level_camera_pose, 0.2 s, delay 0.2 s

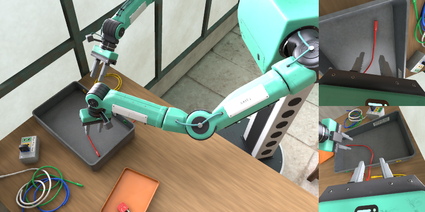R -255 972 895, -35 70 -62, -74 20 64, 41. L -257 1060 685, -23 97 -7, -89 -24 -39, 39. Base. Camera 1145, 1 79 61, 100 -1 0
R436743474465570438426520564041 L436765421477597493411476461039 B500500500

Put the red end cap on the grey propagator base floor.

L437744429472588462407466489050
